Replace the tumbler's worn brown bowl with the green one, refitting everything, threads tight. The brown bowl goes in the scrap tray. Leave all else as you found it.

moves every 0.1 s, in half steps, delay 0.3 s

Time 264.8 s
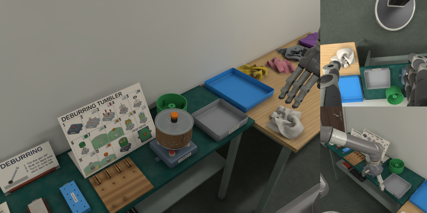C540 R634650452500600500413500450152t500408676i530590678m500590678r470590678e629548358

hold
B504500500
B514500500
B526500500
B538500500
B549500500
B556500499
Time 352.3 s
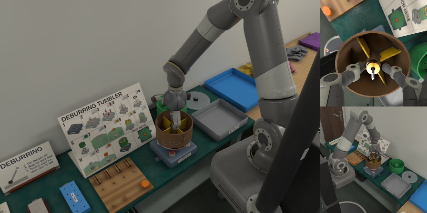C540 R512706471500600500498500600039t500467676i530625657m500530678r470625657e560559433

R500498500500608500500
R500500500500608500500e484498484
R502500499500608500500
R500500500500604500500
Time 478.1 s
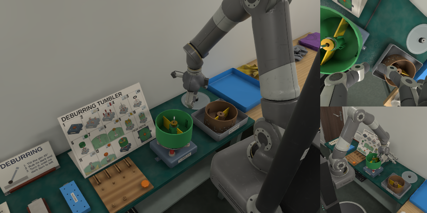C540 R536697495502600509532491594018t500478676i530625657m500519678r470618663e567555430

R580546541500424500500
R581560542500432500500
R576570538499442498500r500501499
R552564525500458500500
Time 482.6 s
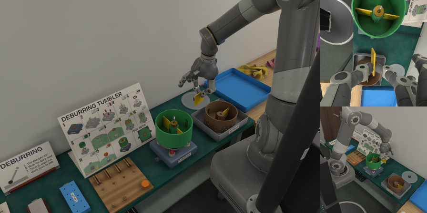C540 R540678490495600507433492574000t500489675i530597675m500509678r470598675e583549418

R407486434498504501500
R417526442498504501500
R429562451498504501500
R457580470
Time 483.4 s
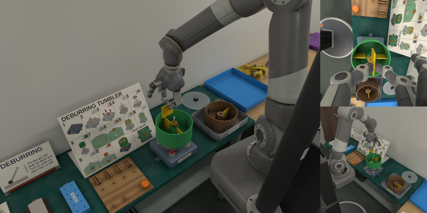C540 R505678465496600506439493579000t500489675i530595676m500509678r470596676e573549416

hold
hold
hold
R501512502500500504500
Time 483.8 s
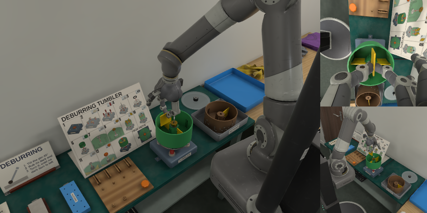C540 R504687464495600506439492579000t500489675i530595676m500509678r470596676e571552423

R503524501503500510500
R502528499
R498528497
R493528497
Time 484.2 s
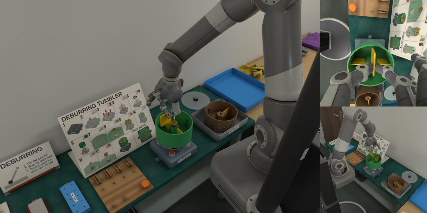C540 R504688465494600507439491579000t500489675i530595676m500509678r470596676e571552423

R497528499
R502530499
R502536499
R500546500
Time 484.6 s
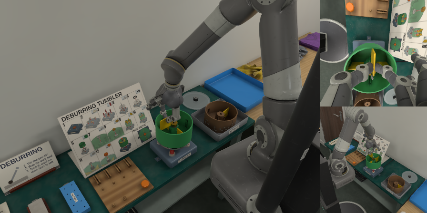C540 R504695464491599508440488579000t500489675i530595676m500509678r470596676e569553426

R501552502
R501544502
R500530500
R502518499
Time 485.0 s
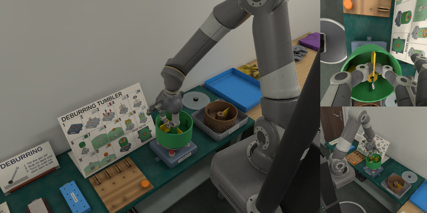C540 R504703464491599508440488579000t500489675i530595676m500509678r470596676e565557432

R502512499
hold
hold
hold
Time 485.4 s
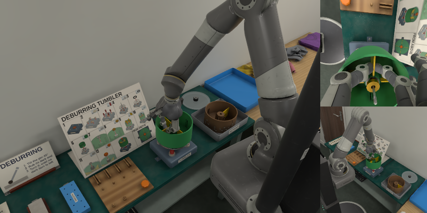C540 R504710464491599508440488579000t500489675i530595676m500509678r470599675e561560435

Rt500512494m500480490r500498501
Rt500499500m500499500r500500501
Rt500499500m500501500r500499500
Rt500498500m500502500r500499501
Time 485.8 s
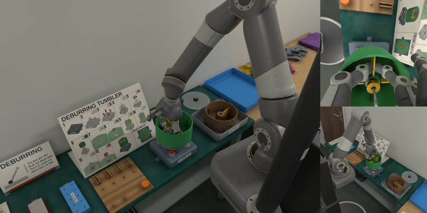C540 R504711464490599509440487579000t500489675i530595676m500509678r470600674e560560435

Rt500497499m500503499r500499500
Rt500492500i500508496m500508500r500505497
Rt500491500i500516491m500508500r500512492
Rt500494500i500517490m500506500
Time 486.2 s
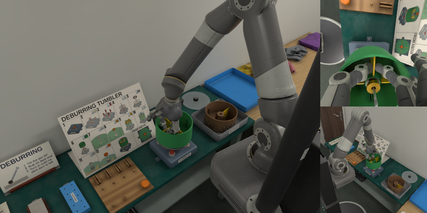C540 R504711464491599509440487579002t500486676i530595676m500512678r470602673e560560435

Rt500498500i500516489m500502500r500517488
Ri500512491
R500486500i500509493r500508493
R500460500i500506496
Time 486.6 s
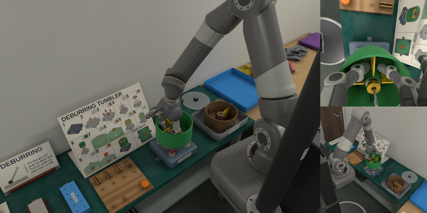C540 R504711464491599508440488579018t500478675i530611667m500519678r470613666e560560435

R500438500r500504497
R500430500i500503498
R512428509r500504496
R535428528
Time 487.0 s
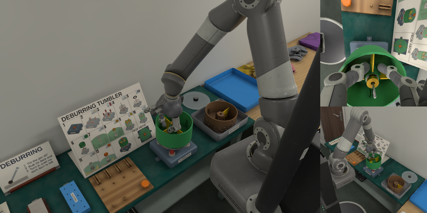C540 R504705464491599508440488579018t500479675i530622659m500520678r470620661e563558433

R561446548
R583478565497498499500
R593504575
R596518575499496498500e543510533
